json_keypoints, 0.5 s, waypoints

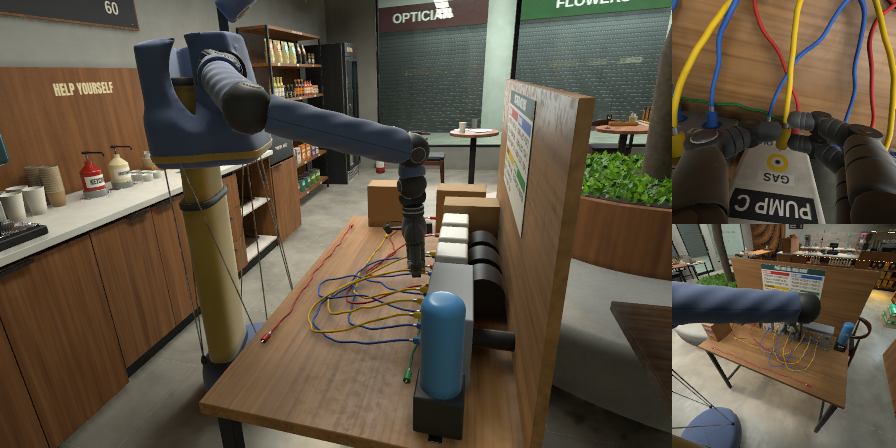R 710 -667 94, 6 -2 -100, 14 99 -1, 5, tips 0 -14 157, 15 13 159, -15 14 160. Base. Camera 543 -1743 637, -5 94 -34, 100 4 -5
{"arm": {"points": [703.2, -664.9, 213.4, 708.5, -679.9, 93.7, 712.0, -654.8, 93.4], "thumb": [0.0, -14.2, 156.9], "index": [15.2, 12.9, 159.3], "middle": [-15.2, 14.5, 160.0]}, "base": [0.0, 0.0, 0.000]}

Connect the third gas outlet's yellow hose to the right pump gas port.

{"arm": {"points": [708.6, -665.6, 212.8, 715.3, -678.3, 93.2, 718.1, -658.5, 92.9], "thumb": [0.0, 3.0, 145.9], "index": [15.2, -2.5, 150.3], "middle": [-15.2, -2.5, 150.1]}, "base": [0.1, 0.0, 0.000]}
